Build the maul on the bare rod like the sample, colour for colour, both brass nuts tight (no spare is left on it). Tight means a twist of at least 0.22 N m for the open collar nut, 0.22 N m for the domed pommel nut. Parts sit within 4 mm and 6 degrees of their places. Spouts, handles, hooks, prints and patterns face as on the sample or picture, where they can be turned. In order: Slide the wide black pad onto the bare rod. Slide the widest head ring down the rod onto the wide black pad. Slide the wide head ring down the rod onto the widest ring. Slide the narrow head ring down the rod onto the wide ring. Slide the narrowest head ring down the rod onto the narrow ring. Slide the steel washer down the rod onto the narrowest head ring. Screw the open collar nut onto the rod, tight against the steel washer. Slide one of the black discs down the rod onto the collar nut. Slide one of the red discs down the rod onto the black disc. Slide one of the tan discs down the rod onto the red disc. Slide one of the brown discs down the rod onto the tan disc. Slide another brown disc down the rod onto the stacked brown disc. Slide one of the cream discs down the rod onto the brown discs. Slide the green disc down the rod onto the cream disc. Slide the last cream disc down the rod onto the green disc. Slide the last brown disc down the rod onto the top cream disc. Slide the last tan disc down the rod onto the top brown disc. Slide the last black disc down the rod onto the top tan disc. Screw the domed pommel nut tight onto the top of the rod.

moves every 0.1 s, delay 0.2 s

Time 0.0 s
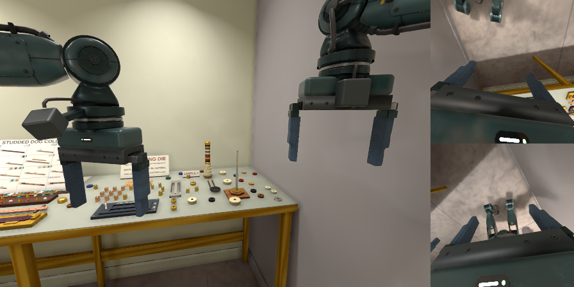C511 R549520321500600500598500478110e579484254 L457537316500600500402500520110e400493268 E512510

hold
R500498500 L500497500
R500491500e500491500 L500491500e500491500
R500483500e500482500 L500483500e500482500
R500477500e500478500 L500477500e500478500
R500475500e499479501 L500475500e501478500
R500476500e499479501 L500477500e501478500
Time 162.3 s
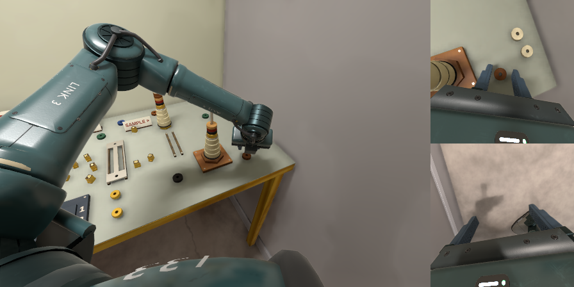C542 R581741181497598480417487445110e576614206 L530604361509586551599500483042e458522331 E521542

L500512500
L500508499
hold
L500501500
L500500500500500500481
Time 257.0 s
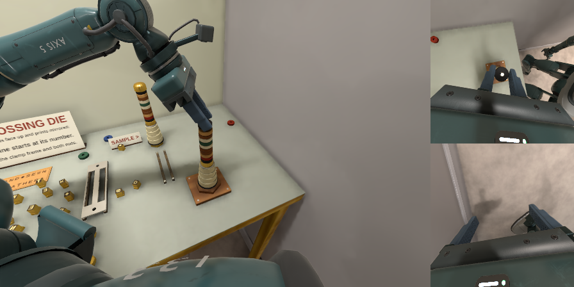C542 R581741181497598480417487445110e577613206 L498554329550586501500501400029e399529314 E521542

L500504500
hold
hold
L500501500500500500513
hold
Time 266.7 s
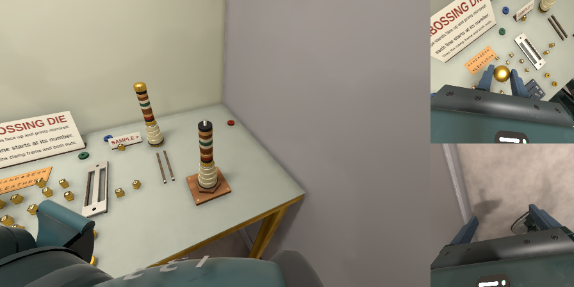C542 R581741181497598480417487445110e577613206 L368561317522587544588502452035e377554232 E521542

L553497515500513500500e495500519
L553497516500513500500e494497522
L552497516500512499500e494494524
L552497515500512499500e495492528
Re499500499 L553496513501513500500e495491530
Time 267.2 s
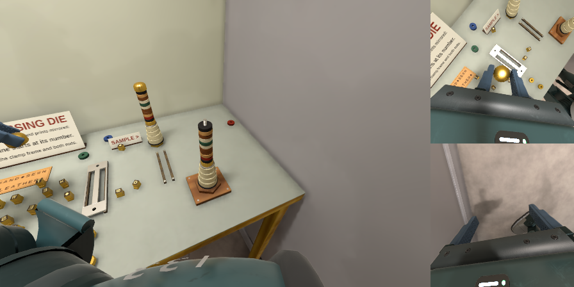C542 R581741181497598480417487445110e577613206 L397560325532587538574502433035e375553240 E521542

L553495511501513500500e496490531
L553494509500512499500e498488535
L553492507500512499500e500487538
L553491505500513500500e503486541
L554490503500513500500e505485544
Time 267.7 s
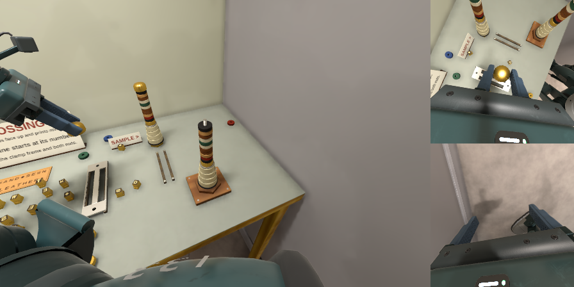C542 R581741181497598480417487445110e577613206 L427558332540587529556502417035e372547257 E521542

L553488501500513499500
L552487498500513499500
L553486497500512500500
L553486497500512500500
L552486496500512499500
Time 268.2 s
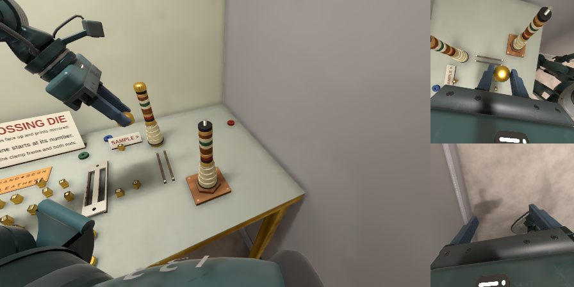C542 R581741181497598480417487445110e577613206 L456552332546587518534501406035e376539281 E521542

L551485496500512499500
L550486496501512500500e533479539
L548488497501512500500
L539492497500510499500
L528499497500507499500
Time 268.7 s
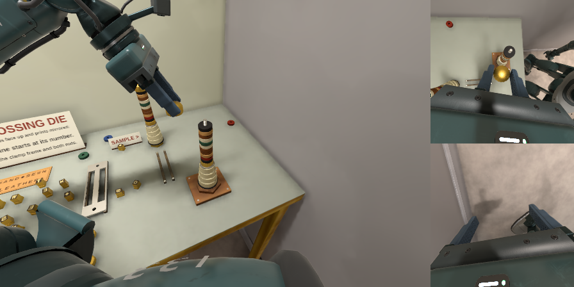C542 R581741181497598480417487445110e577613206 L485545330549587507511502401035e391528306 E521542

L515507499
L506512500
L501511500
L500508500
hold
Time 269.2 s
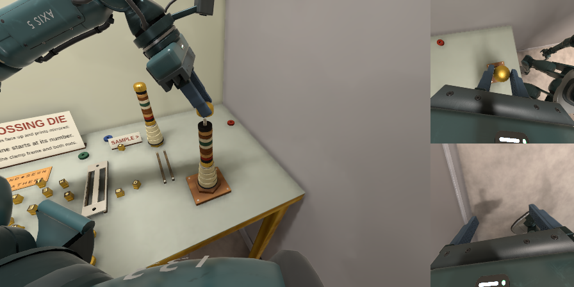C542 R581741181497598480417487445110e577613206 L498546329550587502501502400035e401525315 E521542

hold
hold
L499500500
L498501499
L498502499
L499503500
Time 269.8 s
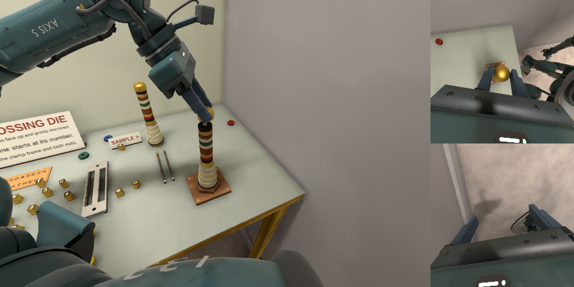C542 R581741181497598480417487445110e577613206 L498548329550587502501502400035e400526314 E521542

L500504500
L500504500
L500505500
L500505500
L500504500
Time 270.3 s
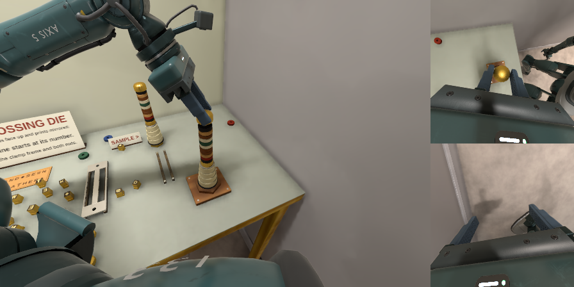C542 R581741181497598480417487445110e577613206 L498550329550587502501502400035e399527314 E521542

L500504500
hold
L500500500
hold
hold
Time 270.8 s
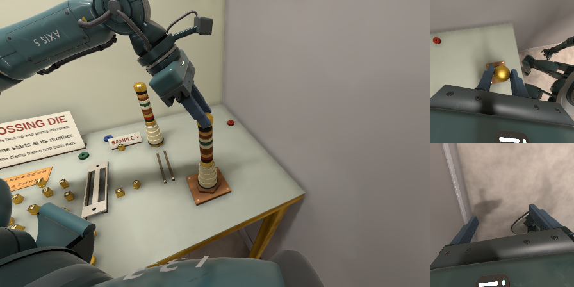C542 R581741182497598480417487445110e577613206 L498552329551586502501502400035e399528314 E521542

hold
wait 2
L500500500500508500500
L500500499500517500500
L500501499500526500500
L500501499500533500500
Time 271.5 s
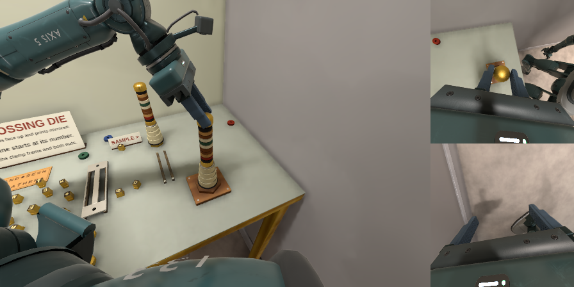C542 R581741181497598480417487445110e577613206 L498552329550587500496502400035e399528314 E521542

L499501499500541500500
L499501498500546500500
L499501499500546500500e532499519
L499501499500542500500
L499501499501534500500
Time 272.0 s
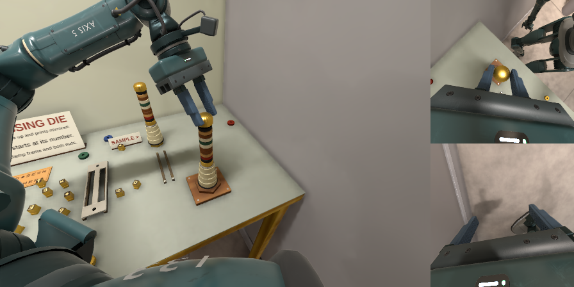C542 R581741181497598480417487445110e577613206 L497552328538587469435501424035e409530321 E521542

L499501500501526500500
L499501500501519500500
L500501500501513500500e510494503
L500501500500507500500
hold
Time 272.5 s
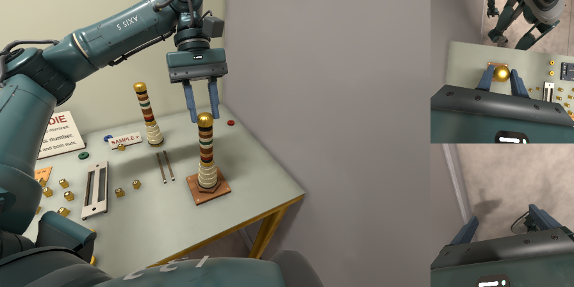C542 R581741181497598480417487445110e578613206 L497552327514587453404500473035e422530328 E521542

hold
L500500500500500500500
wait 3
L500500500500500500510
L500500500500500500509
hold
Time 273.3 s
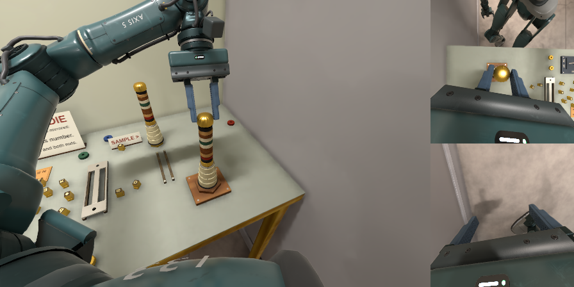C542 R581741181497598480417487445110e578613206 L497552327510587452402500479035e423528328 E521542

hold
L500500500500499500500
L501501501503493501500
L501501501507486502500
L500501501511476505500
L500502502514468508500
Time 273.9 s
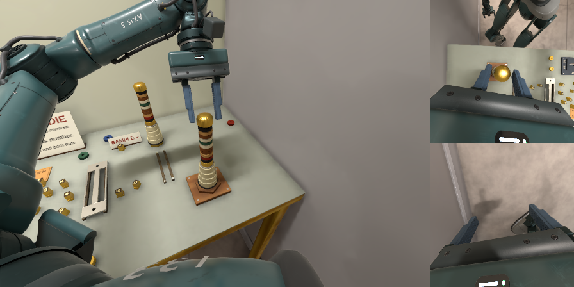C542 R581741181497598480417487445110e577613206 L497552327512588454403500475044e422528328 E521542

L500502502516462511500
L500501502516458514500
L500501502513455517500e509476498
L499502501510454517500
L499501501505454512500
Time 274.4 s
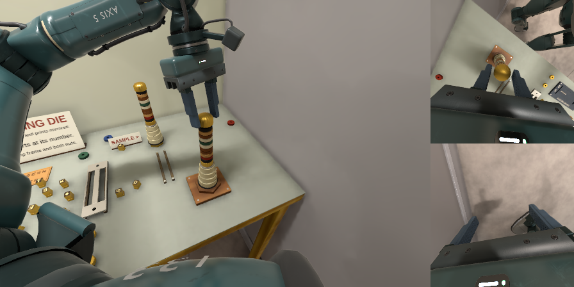C542 R581741181497598480417487445110e578613206 L497553329514598489435501424044e417522324 E521542

L499500500501454505500
L499500500500454501500e499490496
L500500500500455500500
L500500500500455500500
L500500500500454500500
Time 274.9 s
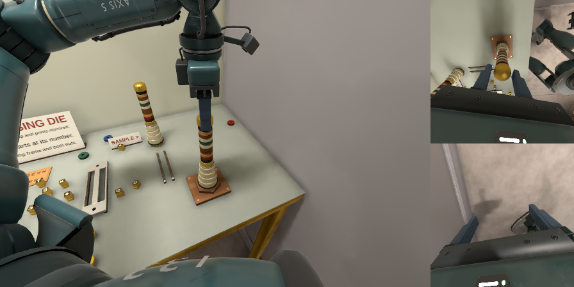C542 R581741181497598480417487445110e577613206 L496553329499600502516502401044e422513323 E521542

L500500500500454500500
L500500500500455500500e499490495
L500500500500455500500
L500499500500454500500
L500500500500454500500
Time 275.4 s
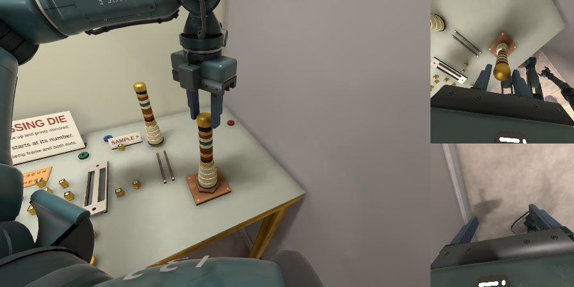C542 R581741181497598480417487445110e578613206 L496553329499600502585501448044e421509322 E521542

L500500500500454500500
L500500500501455500500
L500500500500455500500e500489494
L500500500500454500500
L500500500500454500500
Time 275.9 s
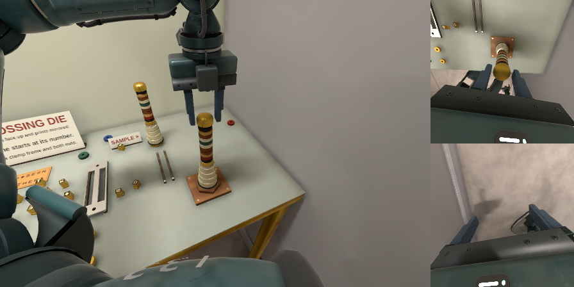C542 R581741181497598480417487445110e578613206 L496553329499600502595500531044e421505320 E521542

L500500500500457500500
L500500500500459500500
L500500500500466500500
L500500500500474500500
L500500500500481500500
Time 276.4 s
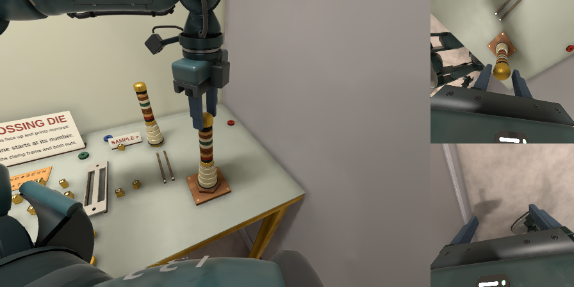C542 R581741181497598480417487445110e578613206 L496553329499600502541499591044e421500317 E521542

L500500500500486500500
L500500500500492500500
hold
hold
L500500500500501500482
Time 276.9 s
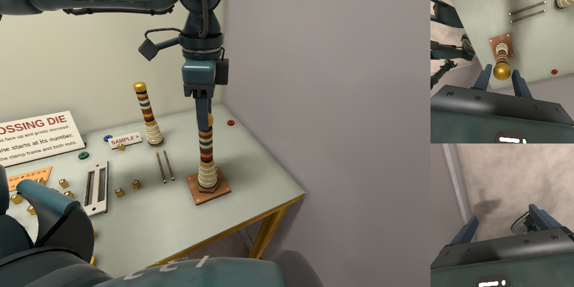C542 R581741181497598480417487445110e578613206 L496553329499600502508498600044e421499316 E521542

hold
hold
hold
L500500500
L500500500500506500500
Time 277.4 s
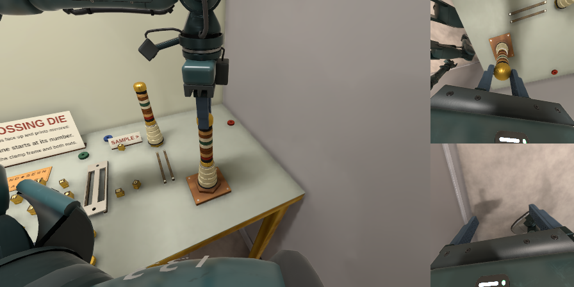C542 R581741181497598480417487445110e578613206 L496553329499600502509498600035e421499316 E521542

L500499500500514500500
L500499500500524500500e500502501
L500499500500532500500
L501499500500541500500
L500499500500549500500
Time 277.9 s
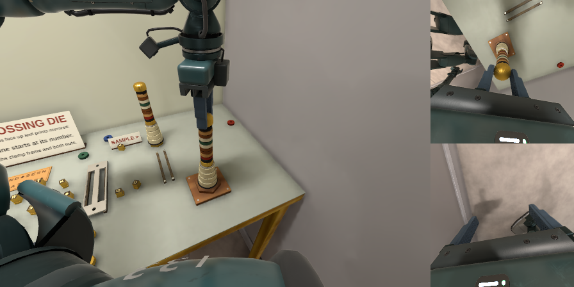C542 R581741181497598480417487445110e578613206 L496553329499600502529498596035e421499316 E521542

L500499500500553500500
L500499500500553500500e500508505
L500499500500553500500
L500499500500554500500
L500499500500554500500e501508504
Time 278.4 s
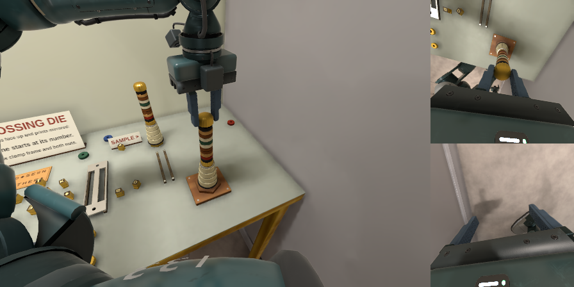C542 R581741181497598480417487445110e578613206 L496553329499600502593500537035e421505319 E521542

L501499500500554500500
L500500500500554500500
L500500500500553500500
L500500500500553500500e500506503
L500500500500554500500
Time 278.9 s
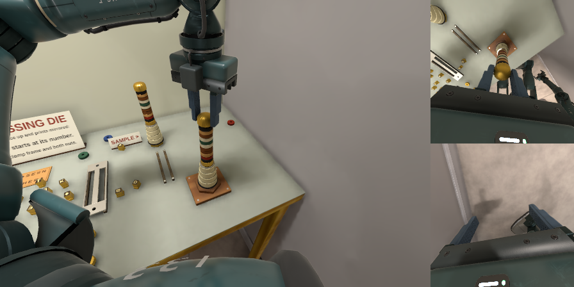C542 R581741181497598480417487445110e578613206 L496553329499600502581502441035e421510322 E521542

L500500500500554500500
L500500500500554500500
L500500500500554500500e501506503
Re501500500 L500500500500554500500
L500500500500553500500
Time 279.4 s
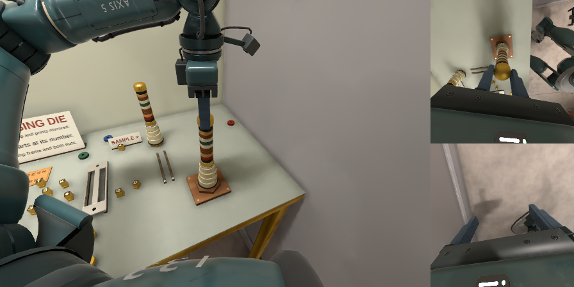C542 R581741181497598480417487445110e577613206 L496553329500600502493502400035e422515324 E521542

L501500500500553500500
L501499500500554500500e502504502
L501499500500554500500e499497499
L501499499500554499500
L500499499500554499500e500503501
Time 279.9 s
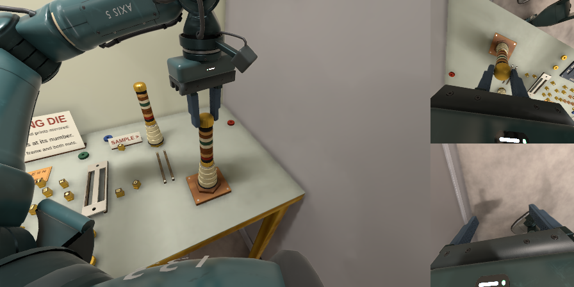C542 R581741181497598480417487445110e578613206 L496553329500600502412501453035e423518326 E521542

L500499500500553500500e499497499
L500499500500553500500e499495498
L501499500500553500500
L501499500500551500500
L500499500500544499500
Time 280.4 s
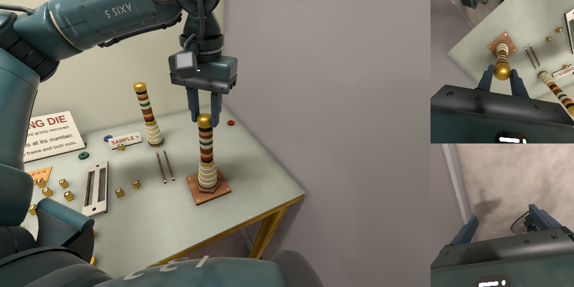C542 R581741181497598480417487445110e577613206 L496554329500600502413499550035e423517325 E521542

L500499500500536499500e500503501
L500499500500527500500
L501499499500518500500
L500499500500513500500
L500499500500512500500
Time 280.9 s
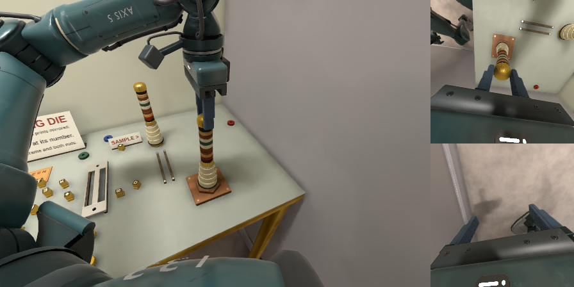C542 R581741181497598480417487445110e577613206 L496554329500600502471499596035e423520326 E521542

L500499500500508500500
hold
hold
L500499500500500500510
L500499500500500500509
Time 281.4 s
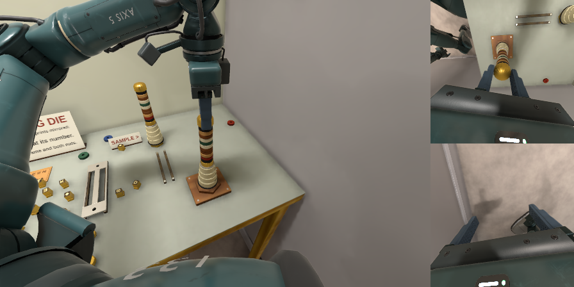C542 R581741181497598480417487445110e577613206 L497554329500600501488499599035e424521327 E521542

hold
hold
L500501500500499500500
L500501500500494500500
L500500500500486500500
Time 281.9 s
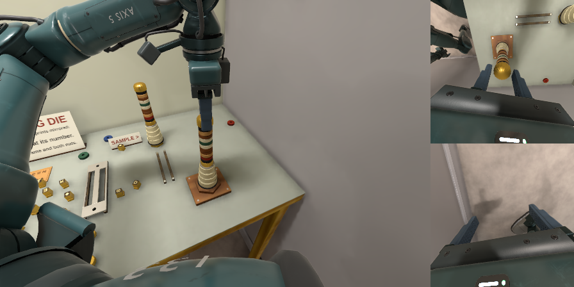C542 R581741181497598480417487445110e577613206 L497553329500600501488499599044e424521327 E521542

L500500500500476500500
L499500500500468500500e498493497
L499500500500459500500
L500499500500451500500
L500500500500447500500
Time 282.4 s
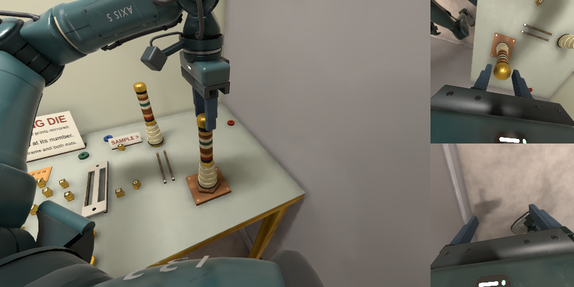C542 R581741181497598480417487445110e577613206 L496553329500600502448499586044e423520326 E521542

L500500500500446500500e498491496
Re501500500 L500500500500447500500
L500500500500447500500
L500500500500446500500
L500500500500446500500
